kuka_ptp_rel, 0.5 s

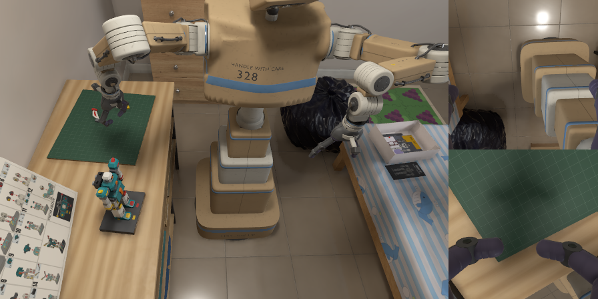R joints 124 20 108 134 38 1 -23, 111 -549 947, -12 -13 -98, -80 60 2, 28, tips 0 -26 130, 0 19 131. L joints 114 32 -100 117 -84 19 -96, 346 221 1026, 0 0 -100, 0 -100 0, 126, tips 0 75 146, 0 -74 147. Torso joints 529. Base. Camera 906 -231 1784, -61 9 -79, 6 100 7

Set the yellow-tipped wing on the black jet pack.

R: PTP_REL {A1 -2.46, A2 16.39, A3 -3.67, A4 1.18, A5 2.08, A6 -9.71, A7 -7.24}
R: GRIP(11.0)
R: SET_thumb({thumb_x 0.0, thumb_y 6.0, thumb_z -1.5})
R: SET_index({index_x 0.0, index_y -6.1, index_z -2.6})
L: PTP_REL {A1 -0.02, A2 -0.01, A3 -0.02, A4 -0.09, A5 0.00, A6 0.00, A7 -0.08}
